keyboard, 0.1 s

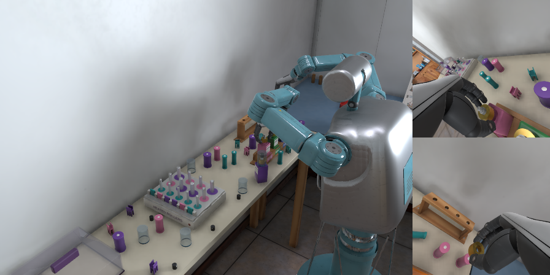R 363 792 1731, 0 100 0, -68 0 74, 19, tips 14 29 124, 24 63 125, 5 63 125. L 240 865 1462, 0 100 0, 90 0 44, 36, tips 15 -21 124, 24 -72 125, 6 -73 126. Base. Camera 1784, -1 50 86, 100 2 0

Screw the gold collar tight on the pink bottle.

R> x15
